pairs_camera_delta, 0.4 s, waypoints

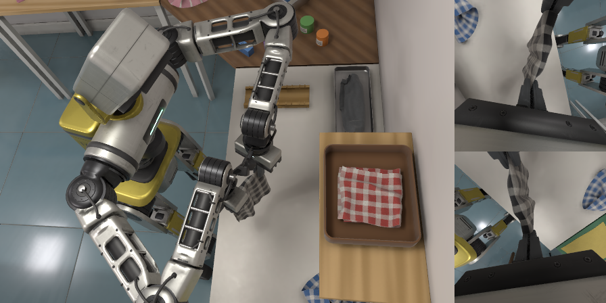R 8 142 1049, 16 46 87, 79 47 -40, 2. L 85 52 1093, 9 55 83, -79 -47 40, 3. Base. Camera 1222, -17 -45 -88

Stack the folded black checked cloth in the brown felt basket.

R: position x=+27 y=-40 z=-149 rotation rx=-4.3 ry=-6.6 rz=-16.4 grip=+1 | L: position x=-8 y=-53 z=-135 rotation rx=-5.0 ry=-7.3 rz=-16.1 grip=-1 | base forward=+0 left=+0 turn_left=+0.0
